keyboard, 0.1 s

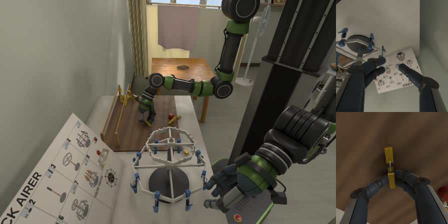R -95 636 786, 0 100 2, 65 -1 76, 10, tips 0 -15 145, 12 12 147, -12 13 147. L 113 404 237, -59 81 5, -40 -23 -88, 28, tips 0 23 145, 12 -22 147, -12 -22 146. Base. Camera 662, 2 58 81, 100 -3 0

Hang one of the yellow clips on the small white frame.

R> x10 index 0 -1 -1 L> x1
